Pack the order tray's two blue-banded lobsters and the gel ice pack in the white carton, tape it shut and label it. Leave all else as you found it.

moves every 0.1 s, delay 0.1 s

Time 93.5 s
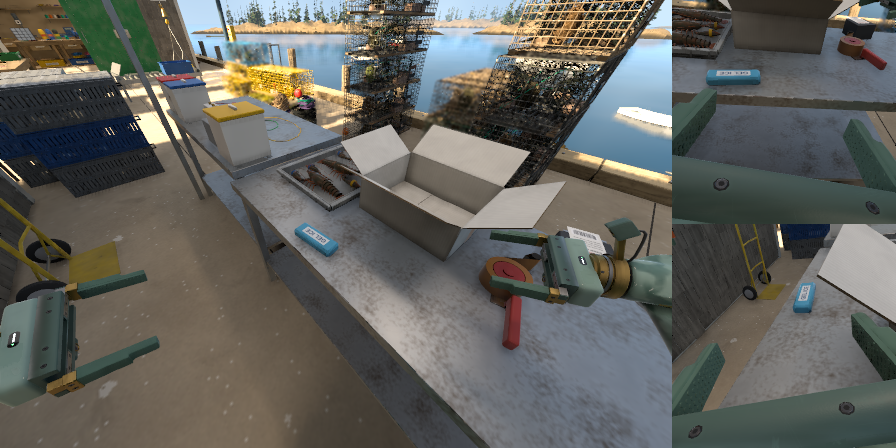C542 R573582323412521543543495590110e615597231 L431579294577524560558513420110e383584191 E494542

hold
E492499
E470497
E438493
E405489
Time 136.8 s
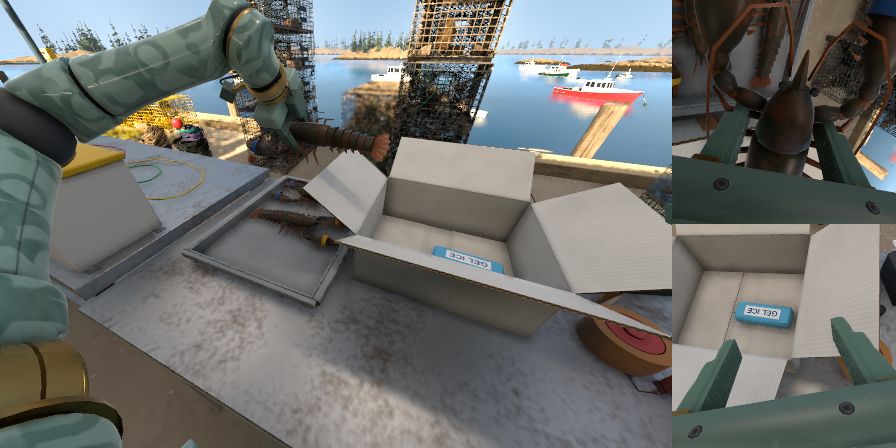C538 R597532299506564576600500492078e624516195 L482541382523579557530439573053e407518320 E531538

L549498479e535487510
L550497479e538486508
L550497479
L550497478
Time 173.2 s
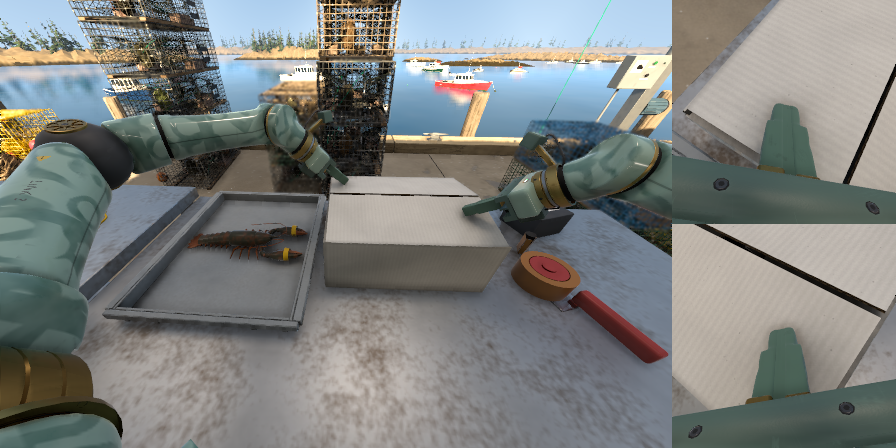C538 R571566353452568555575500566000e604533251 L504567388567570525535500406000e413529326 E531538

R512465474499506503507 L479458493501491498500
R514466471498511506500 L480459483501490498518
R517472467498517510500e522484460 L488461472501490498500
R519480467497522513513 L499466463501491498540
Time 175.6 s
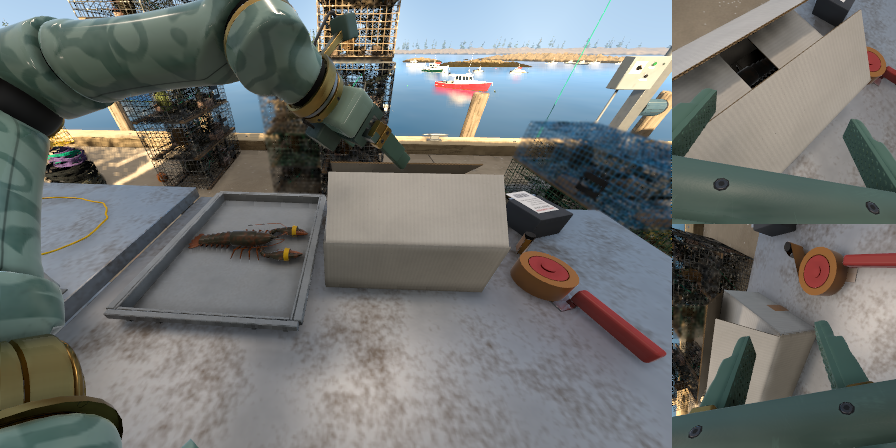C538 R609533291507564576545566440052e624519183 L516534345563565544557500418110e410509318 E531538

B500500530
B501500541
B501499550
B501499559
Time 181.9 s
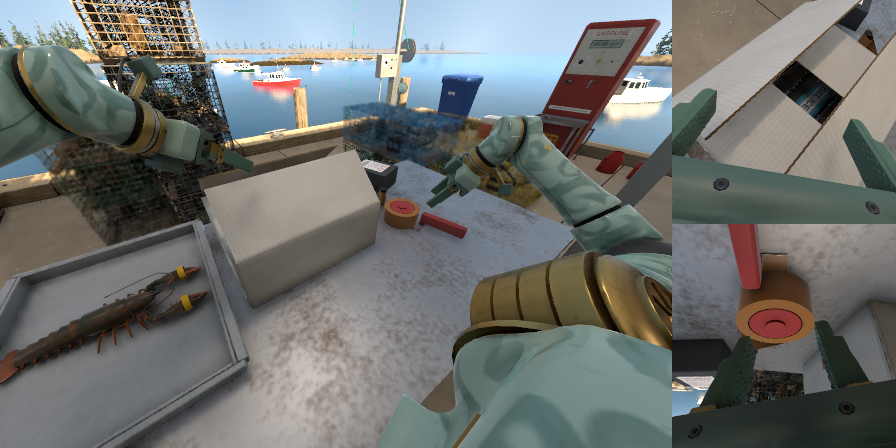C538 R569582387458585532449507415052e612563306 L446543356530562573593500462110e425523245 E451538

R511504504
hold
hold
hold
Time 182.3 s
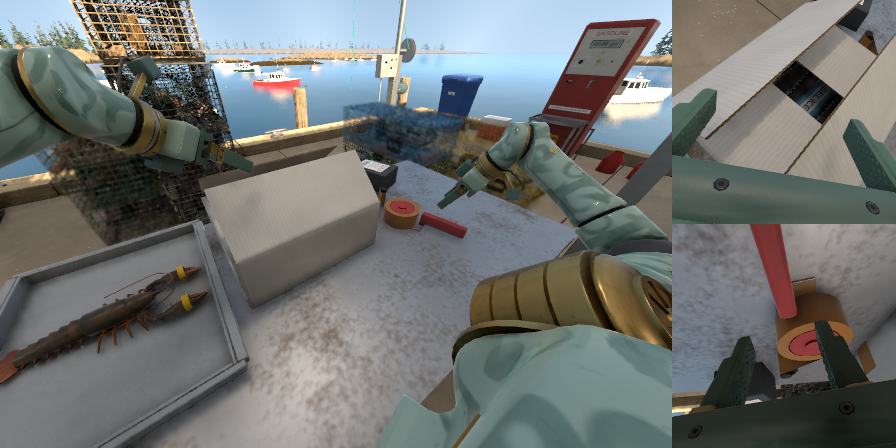C538 R577586390461587532436500423052e612562306 L446543356530562573593500462110e425523245 E451538

hold
R499499500
hold
hold
R500499499
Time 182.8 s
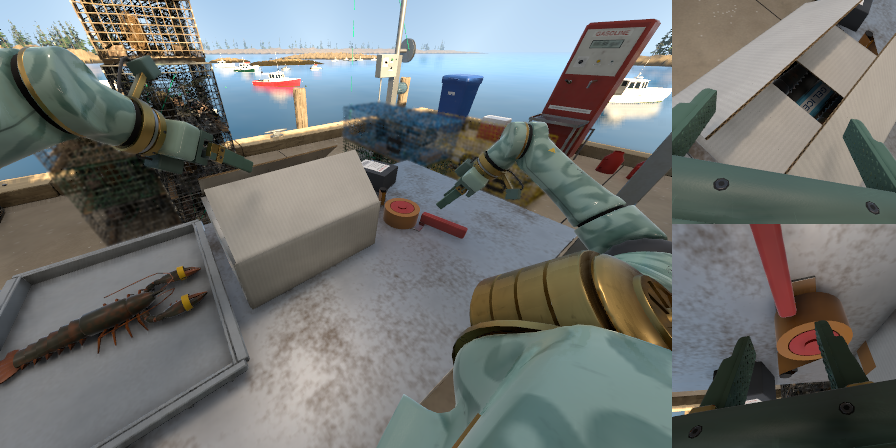C538 R576586390461587532436500423052e612562306 L446543356530562573593500462110e425523245 E451538

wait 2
R496513502e497508501 L501511503
R493527503500501500500e495515500 L502523506
R492531504500502500500e495515500 L502528506
R493528504 L501527503
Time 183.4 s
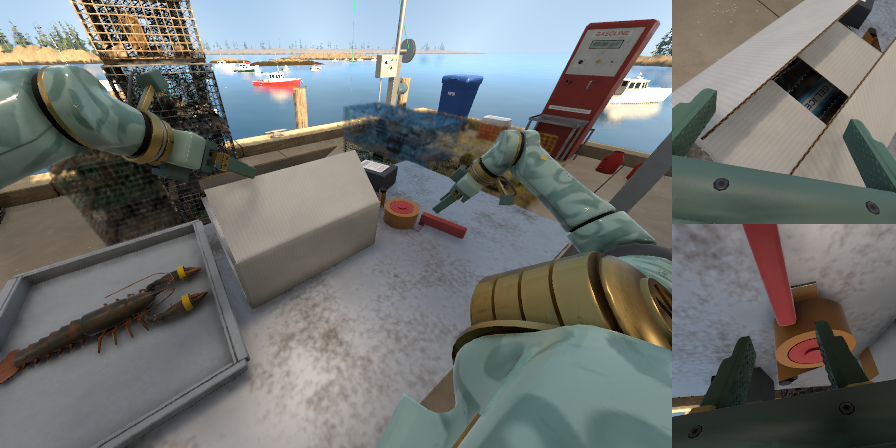C538 R574592391462587532436500423052e610566306 L446549357530562573593500462110e425526246 E451538

R494524502 L500528500
R496522502 L500529500
R497519502 L500530501
R497516502 L500530501
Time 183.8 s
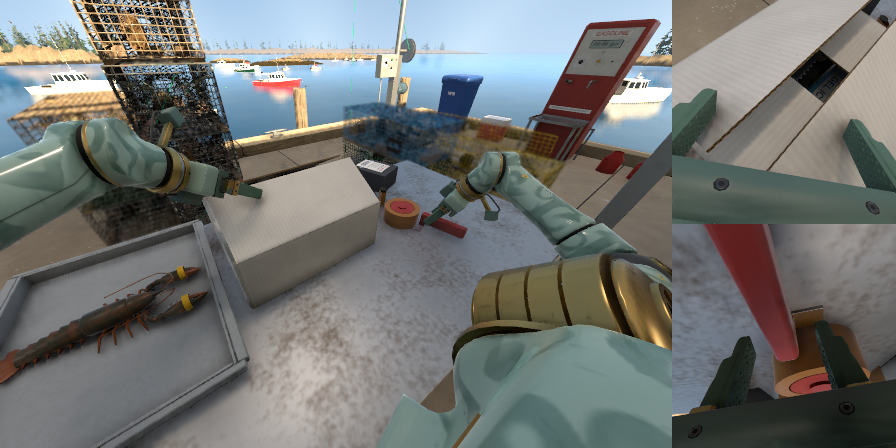C538 R572603393462587533435500424052e609570306 L447560358530561573593500462110e424532246 E451538

R499510501 L500530500
R500503500 L500529500
L499519500
L500508500
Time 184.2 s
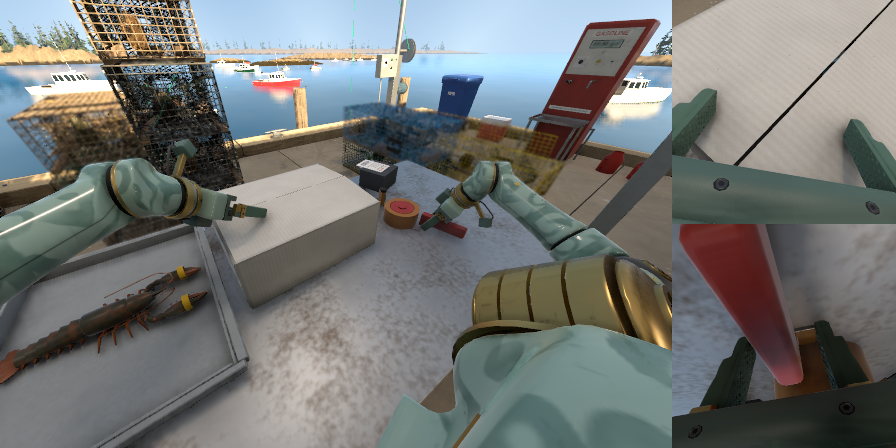C538 R571608393462587533435500424052e608571306 L446572359530561573593500462110e423539246 E451538

R500500500500500500460
R500500501500500500460
R500499501500500500460
R500499500500500500478
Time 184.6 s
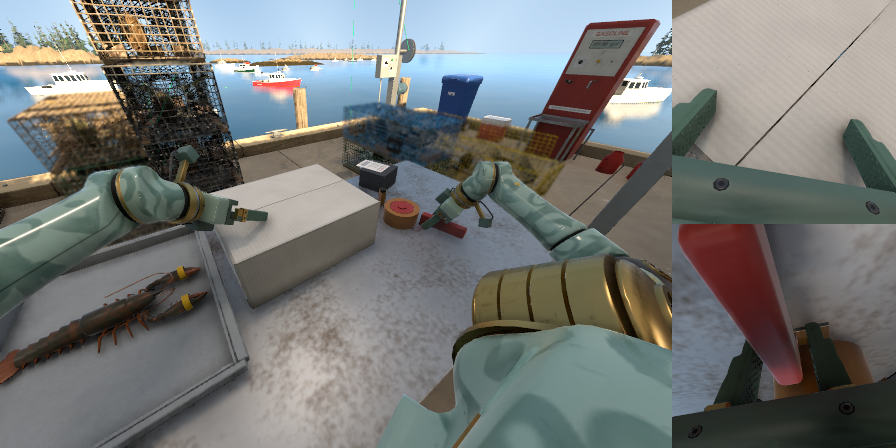C538 R571608393462587533435500424022e608571306 L446573359530561574593500462110e423540246 E451538

hold
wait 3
R499482500e500496504
R499465501e502489505
R498455505504494499500e502483509
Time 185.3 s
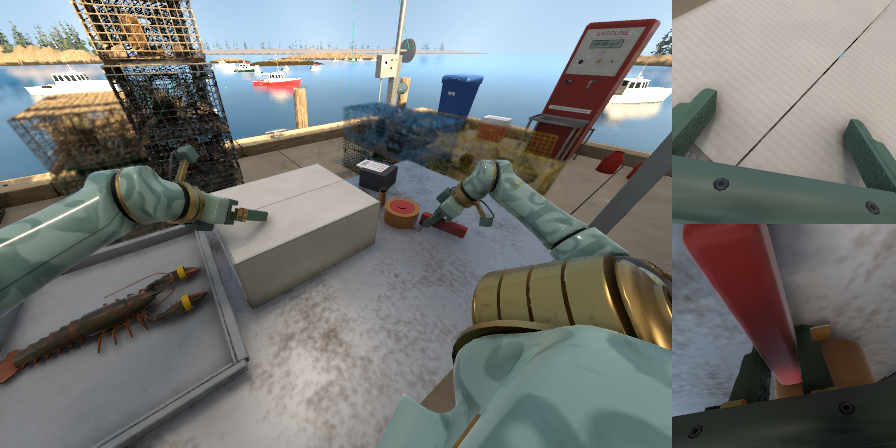C538 R571606393462587532435500424022e608570307 L446573359530561574593500462110e423540246 E451538

R498454510508488497500e501481511
R498459516512483495500e498483514
R498464520515479494500
R497469520516478494500
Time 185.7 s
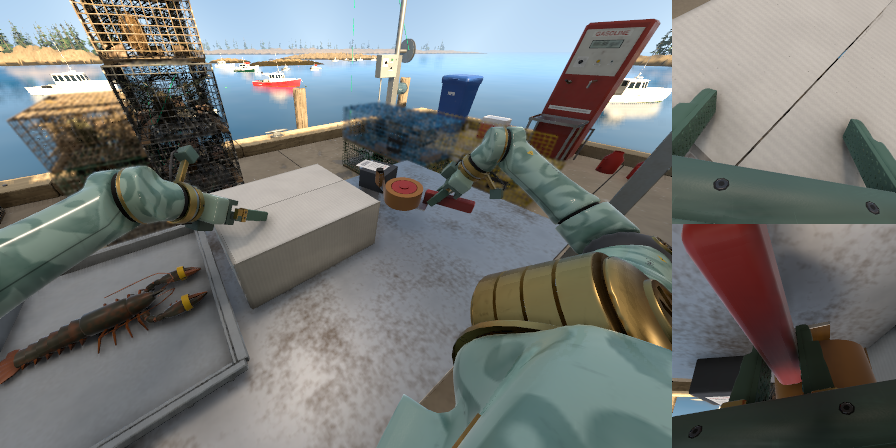C538 R571589396462586534445509417022e608562312 L446573359530561574593500462110e423540246 E451538

R497471520516478494500
R496472519516478493500
R496472519516479492500
R495472518517479492500e492493513
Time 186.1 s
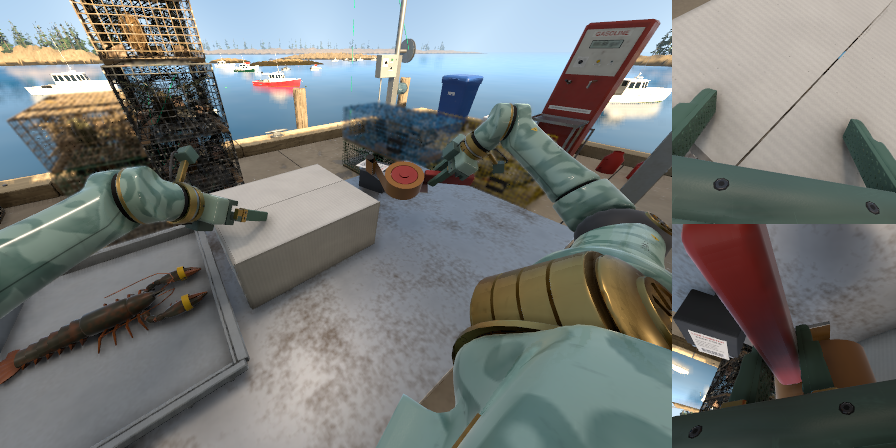C538 R569575406458581540483536409022e606556318 L446573359530561574593500462110e423540246 E451538

R495473518517479492500
R494473517517480492500
R493473516517480491500
R491473515517480491500
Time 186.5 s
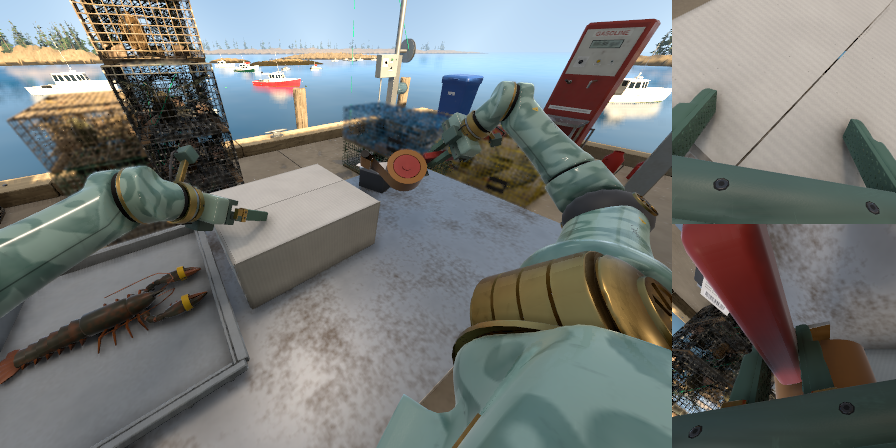C538 R567564414455576546518558421022e603551324 L446573359530561574593500462110e423540246 E451538

R489475514517481490500
R487476513517481490500
R485477512517481490500
R483479510517482489500
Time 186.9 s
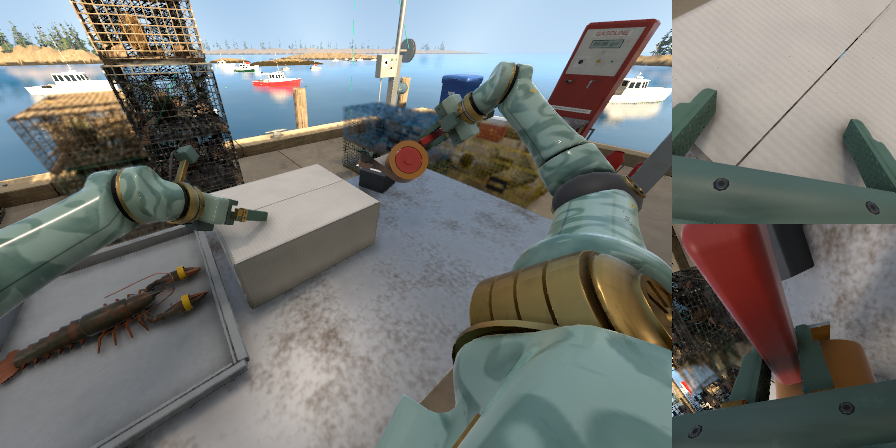C538 R563553420452571552549570449022e599546328 L446573359530561574593500462110e423540246 E451538

R481480509518483489500
R479483507518483489500
R477485505518483488500
R475488502517483487500
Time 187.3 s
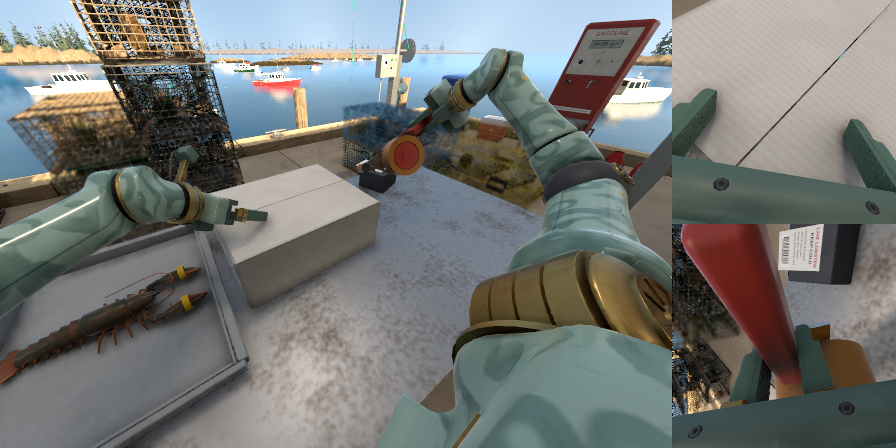C538 R555545424450565558571568485022e596544331 L446573359530561574593500462110e423540246 E451538

R472490500517483487500
R469493498518484487500
R467496495518485486500
R466499492518485486500e500503501
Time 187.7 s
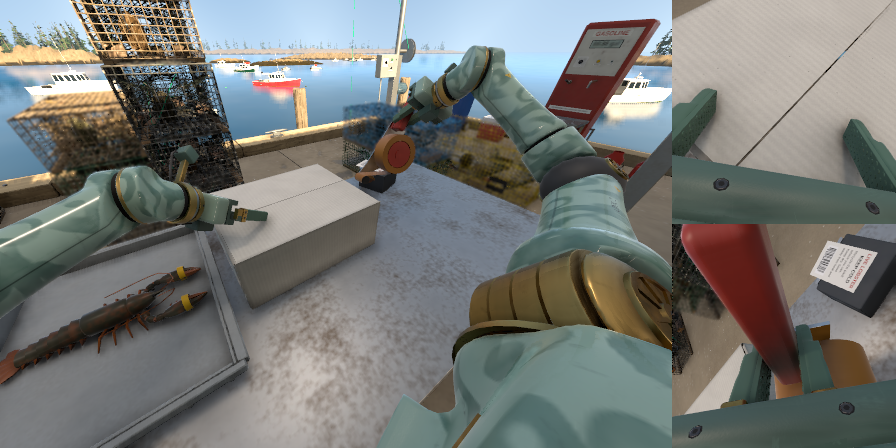C538 R543541425449559563584550522022e595543332 L446573359530561574593500462110e423540246 E451538

R464500491518485486500e499503502
R463502491518485485500e498501502
R466502491516486486500e498498503
R479500494510491491500e499499502
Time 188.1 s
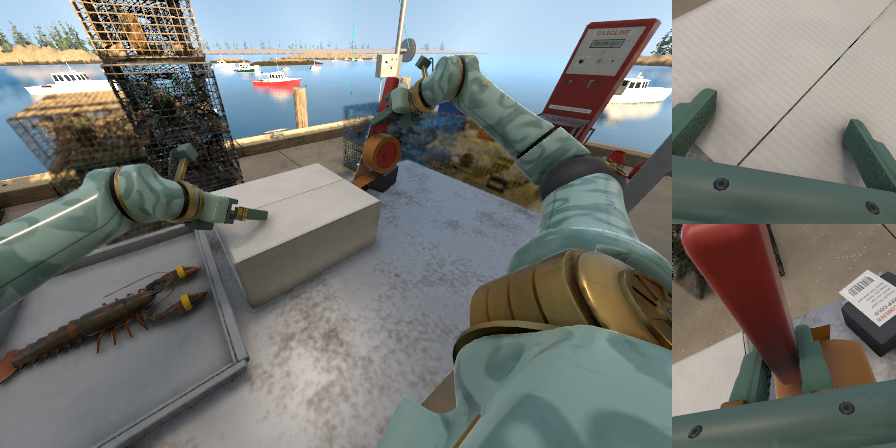C538 R527540421447552567584520551022e595543332 L447573359530561574593500463110e423540246 E451538

Re500500501
hold
hold
hold
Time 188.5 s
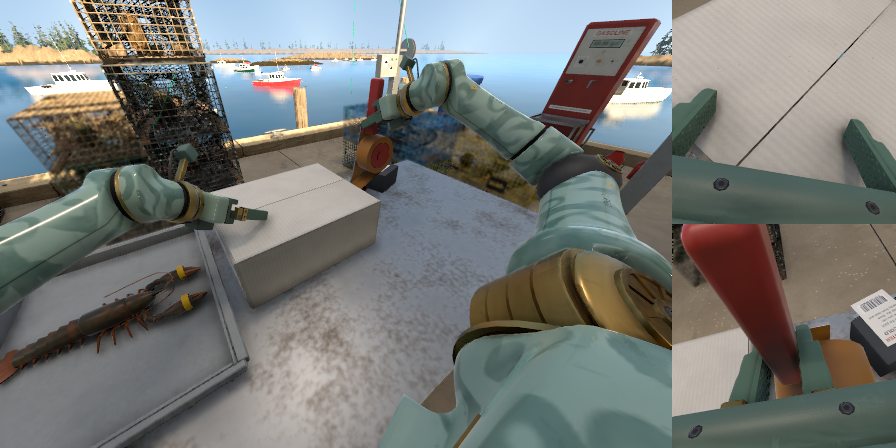C538 R522541420446550567581509558022e594542333 L447573359530561574593500462110e423540246 E451538

hold
R500500500501500500500
hold
hold
hold
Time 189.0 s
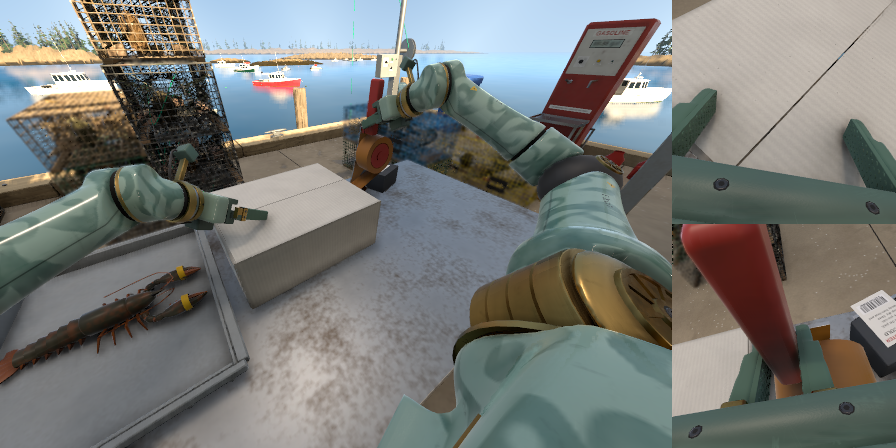C538 R522541420446550568581509558022e594542333 L447573359530561574593500462110e423540246 E451538

R493500494500500501500
R486501488
R483502486500500501500
R483500487500500501500
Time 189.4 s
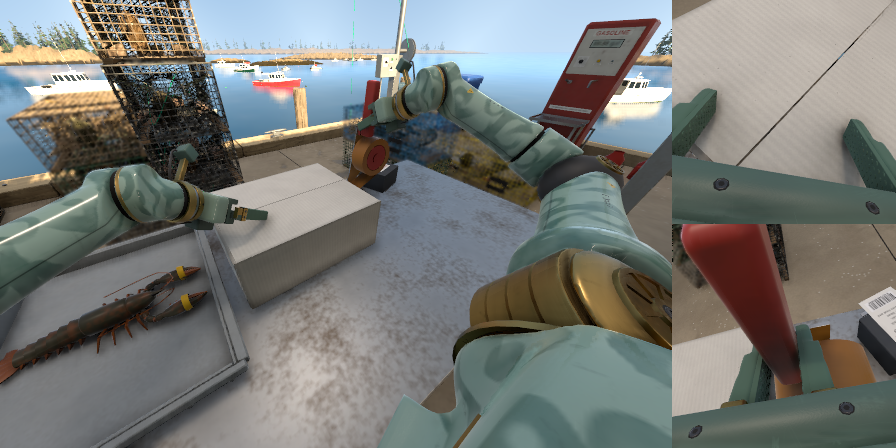C538 R519541418445549568581509558022e595543333 L447573359530561574593500462110e423540246 E451538

R490491492500500501500
R494481495
R496475497
R498474499
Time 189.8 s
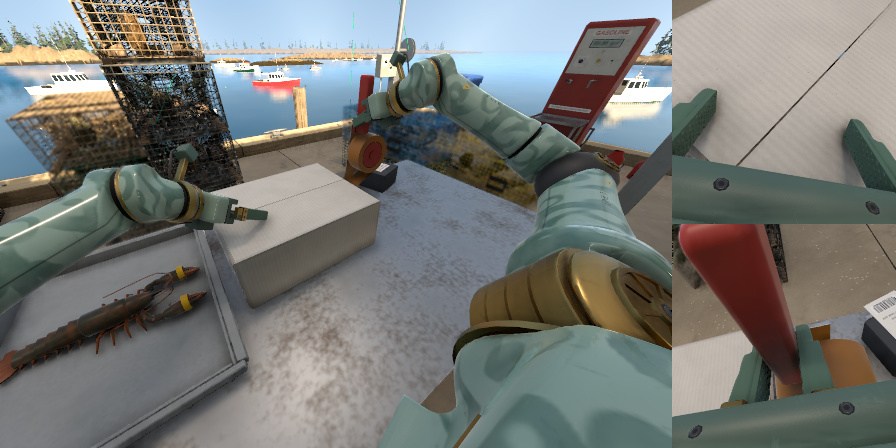C538 R515537414447549569581507558022e593542334 L447573359530561574593500462110e422540246 E451538

R505476504495500507500
R513480510493500511500
R517486512491500513500
R517491512491500514500
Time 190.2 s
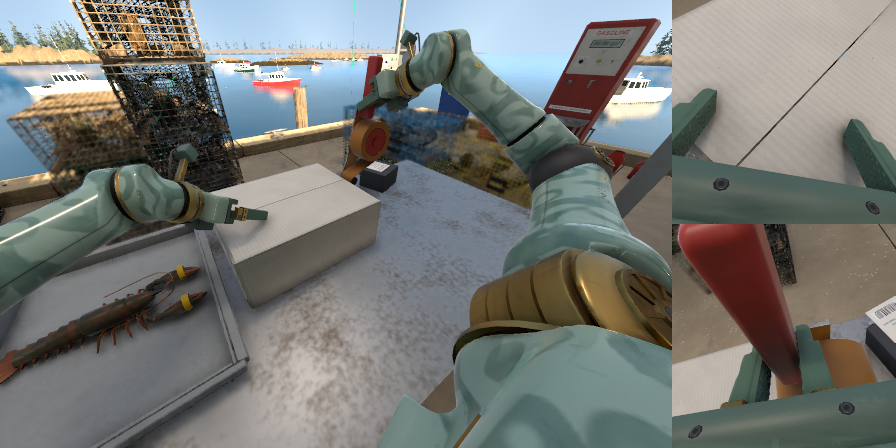C538 R519529418442548565580519557022e591540336 L447573359530561574593500462110e423540246 E451538

R514502510491501513500
R510512507491501513500
R505517503493500510500
R499516498496500505500
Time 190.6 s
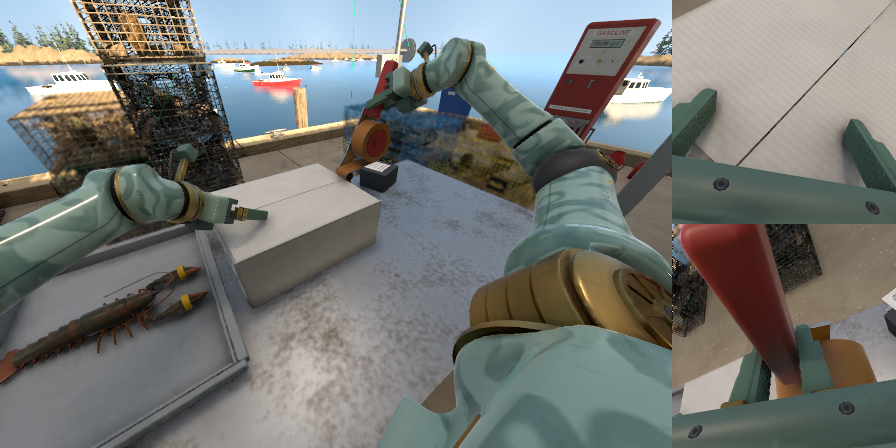C538 R524531421433544559574542553022e592540335 L447573359530561574593500462110e423540246 E451538

R485509488
R471506478
R464504475
R463504474
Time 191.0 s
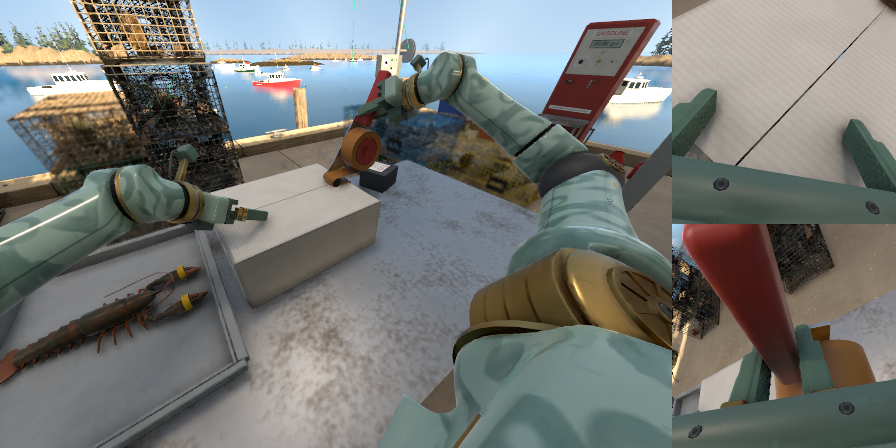C538 R516534415430543558572548551022e594542333 L447573359530561574593500462110e423540246 E451538

R463504474502499497500
R462504474
R462504474
R463504474 L498502498
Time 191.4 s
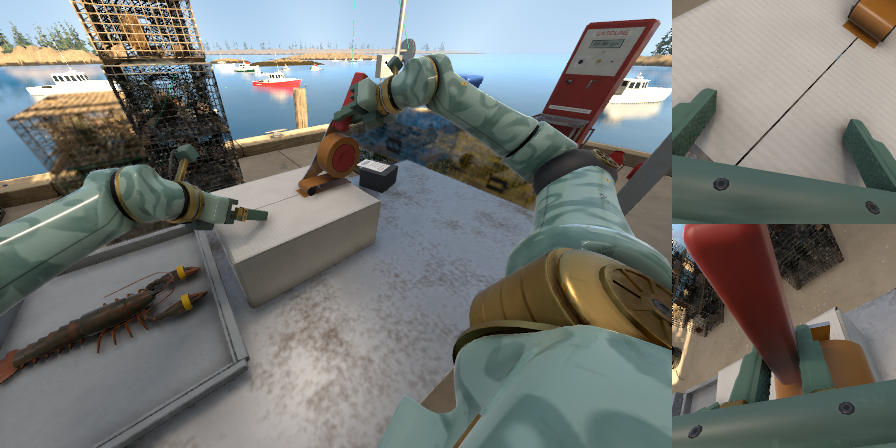C538 R500534404430542557571548551022e593541335 L447573359530561574593500462110e423540246 E451538

R463504474 L488490486
R463503474e483490512 L478477472499499500500
R463502472 L472475461499494496500
R464502471 L473482454499489491500
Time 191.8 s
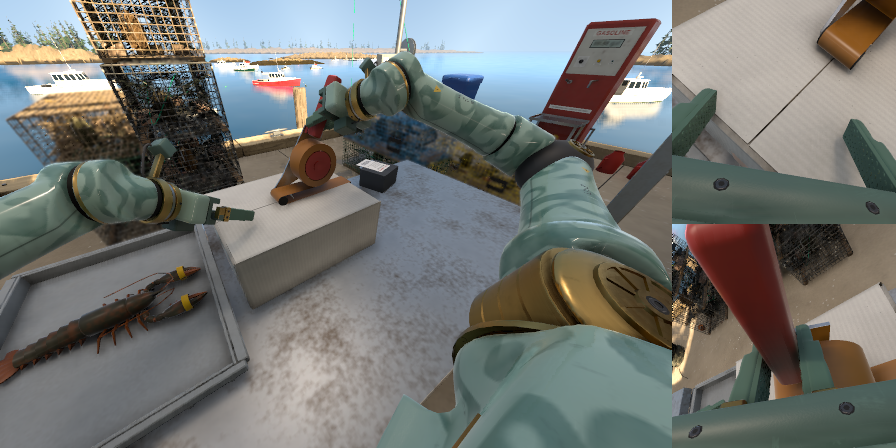C538 R484535392430543557571548551022e587539339 L440568350529561574593499464110e415537240 E451538

R464504473 L474494453498486488500
R463504474 L475500453498484486500
R463503473 L476502453498483485500
R464503473 L476503453498483485500
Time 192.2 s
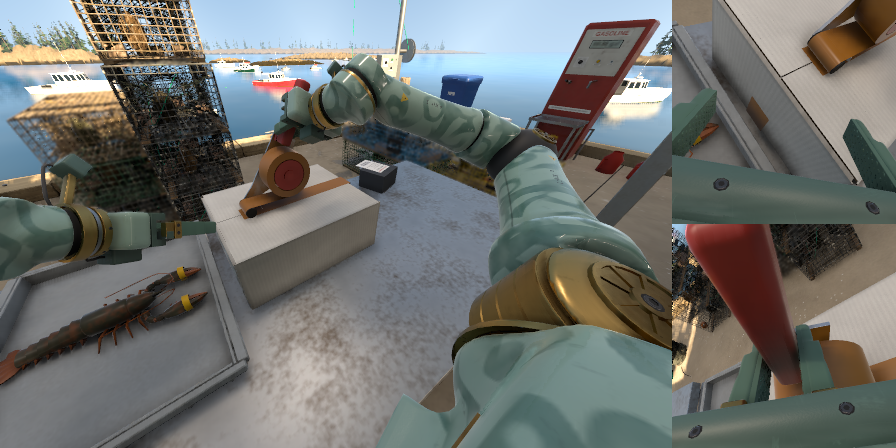C538 R470535382430542557571549551022e576536344 L430566333523558578597484483110e399531220 E451538

R464503473e468468507 L477503454498483486500e481497453
R464501473504500494500e465462504 L477504453498482485500
R467492476509500486500e455461502 L478504456499483485500
R468487477514500480500e449459498 L479504458499483484500
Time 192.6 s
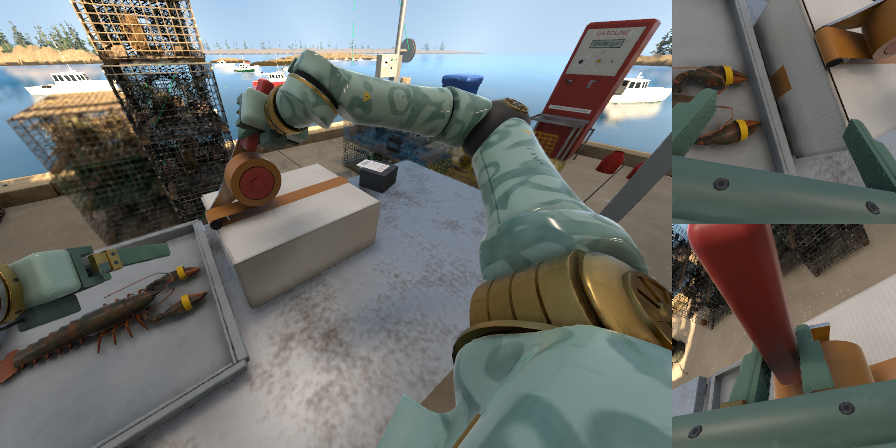C538 R453534369432544558573544552022e563526348 L420567310514555582591460512110e390530199 E451538

R469482478517500479500 L482505462500484484500
R470485476516500479500 L485505464502484484500
R469489477516500479500 L486507467503484484500
R502500501500500501500 L500500500500500500500
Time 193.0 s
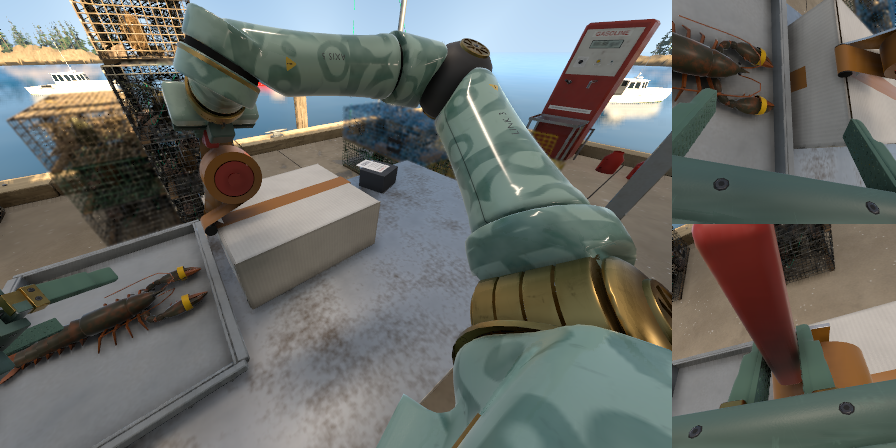C538 R439528359446549568581508558022e539509344 L413569297507552585577443529110e388537181 E451538

R515504511
hold
R499499498
hold
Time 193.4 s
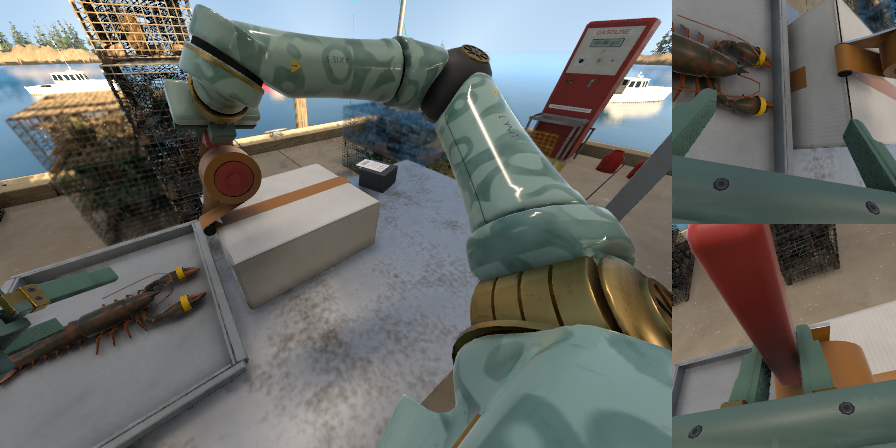C538 R441529360443548566580516558022e541511345 L413568297507552585577443528110e388537181 E451538

L500500499
hold
L500499499e501492501
Le501490501
hold
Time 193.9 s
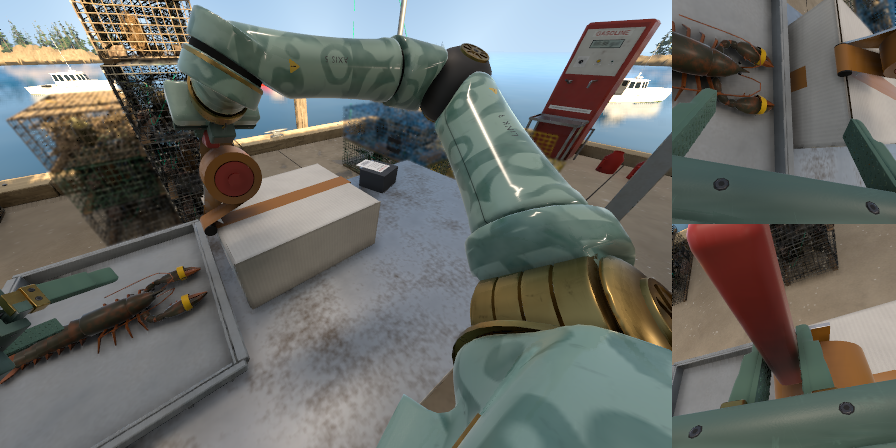C538 R441529360443548566580515558022e540510345 L413569296507552585577443528110e388536181 E451538

hold
hold
hold
hold
E508500
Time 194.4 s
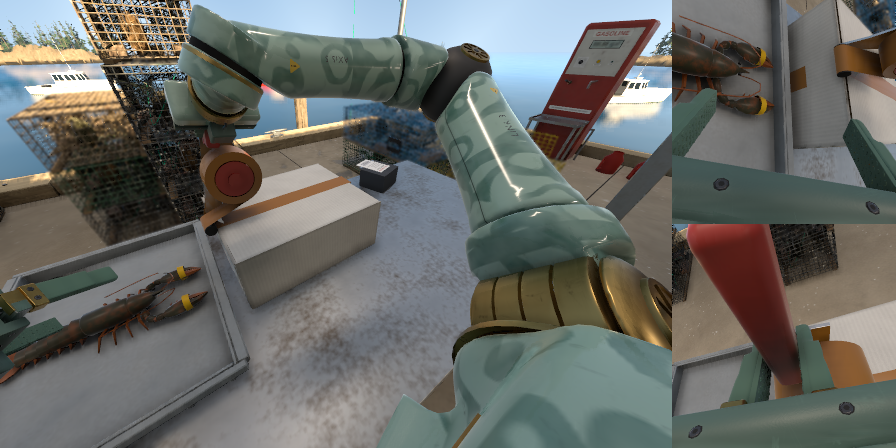C538 R441529360443548566580515558022e541510345 L413568296507552585577443528110e388534181 E451538

E527499
E554497
E584495
E611493
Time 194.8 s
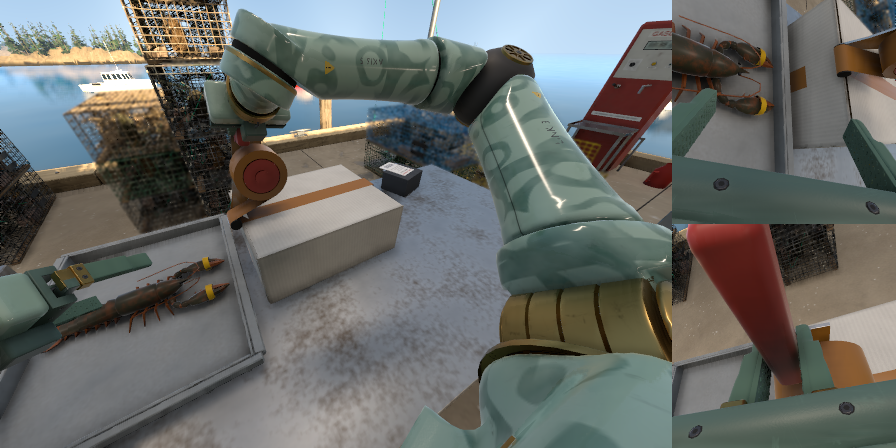C537 R460529367453548574587515546022e556510338 L423568308519552583580443518110e382534197 E459537

E634491
E652490
E662490
E665490
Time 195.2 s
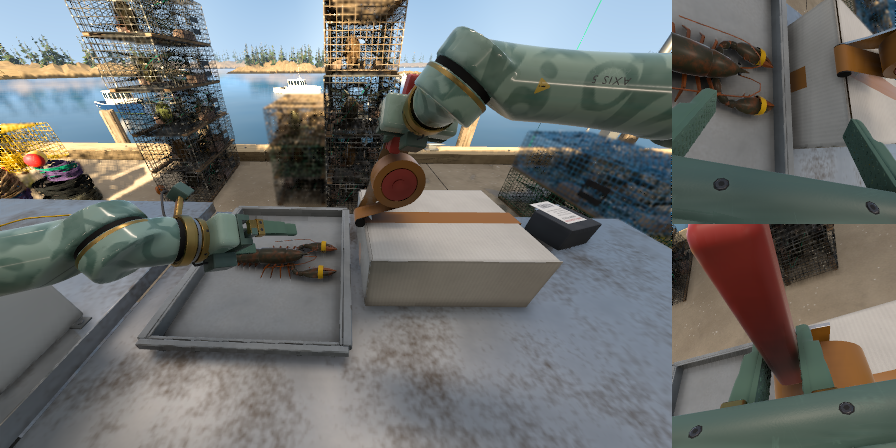C535 R529529370493548587599515499022e600511299 L469569335556552564579443477110e380535257 E487535

E661490
E649491
E631492
E607493
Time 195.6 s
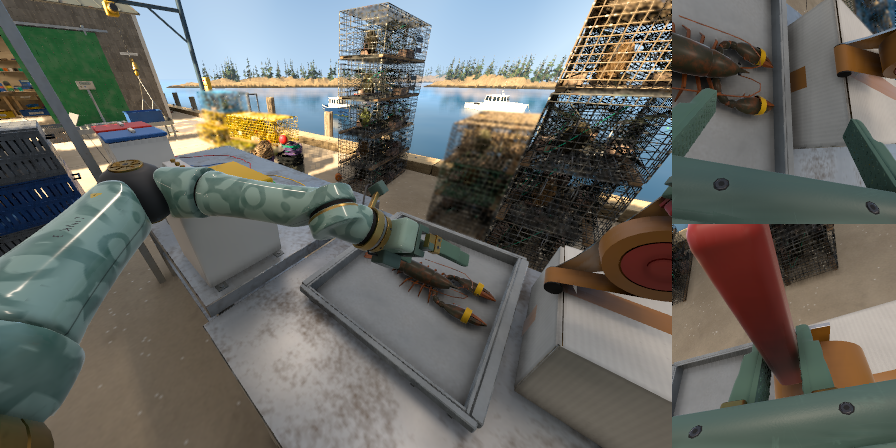C533 R619530309557548567569515430022e619512208 L552570326585552506540443428110e434536333 E532533

E578495
E546497
hold
hold
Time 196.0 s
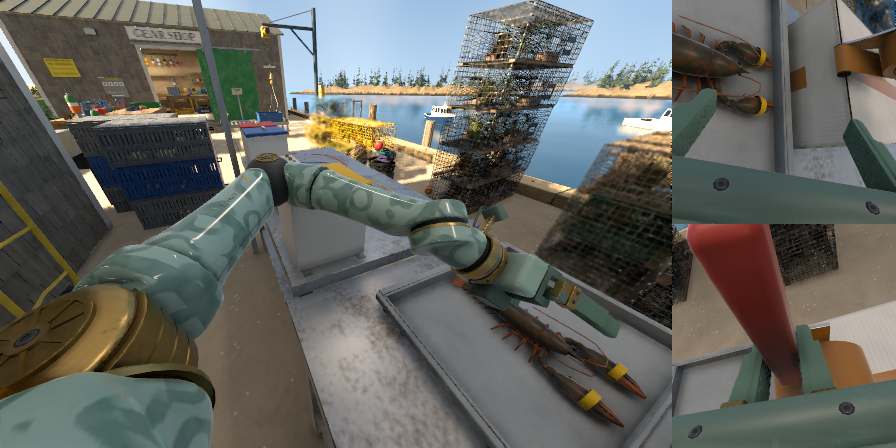C531 R638531266575548545543515411022e606512170 L580571304582552478515443419110e471536349 E551532

hold
hold
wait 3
E489501
E467502
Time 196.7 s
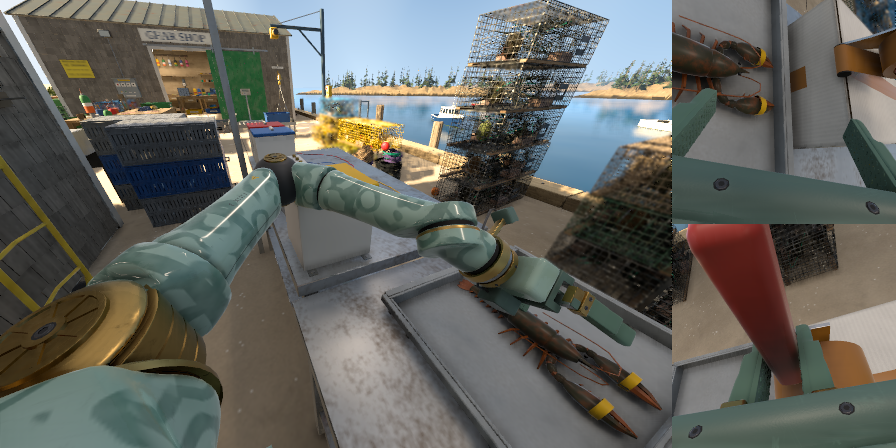C531 R639531264576548544542515410022e605512169 L581571303582552477513443419110e472536350 E551531

E437504
E407507
E379509
E358510
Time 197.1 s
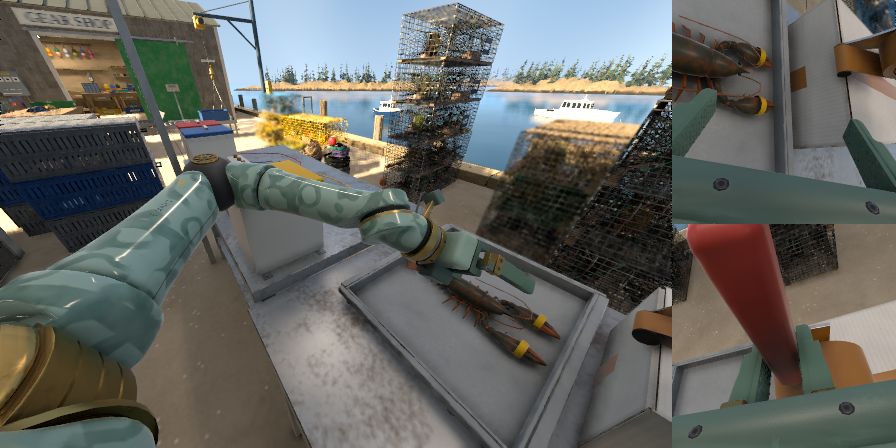C533 R624530301561548563565515426022e618512201 L558570323585552501535443426110e440536337 E535533

E344510
E339511
E342511
E353510
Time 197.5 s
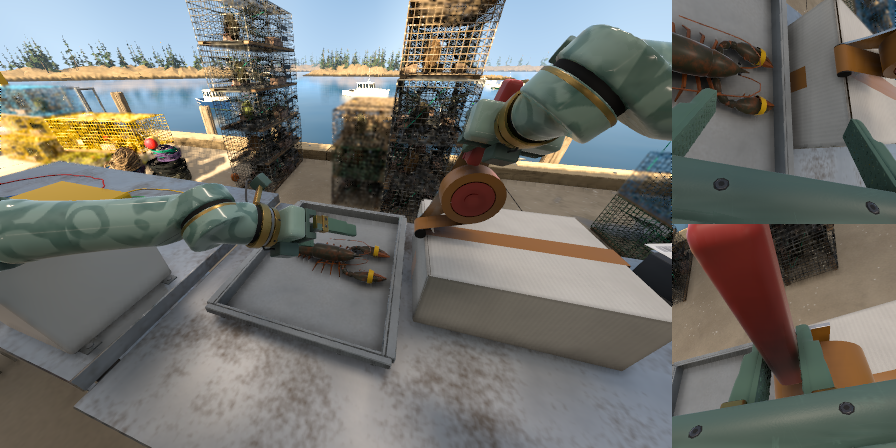C535 R553529363508548587597515482022e611511280 L488569339566552554574443464110e387535277 E497535

E371509
E397507
E428505
hold
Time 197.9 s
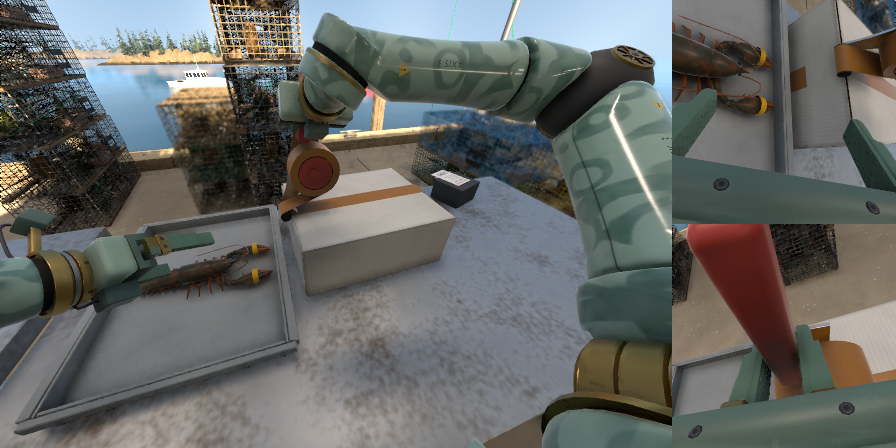C537 R483529372465548580594515531022e573510328 L437569319532552579582443504110e378534217 E468537

hold
hold
hold
hold
hold
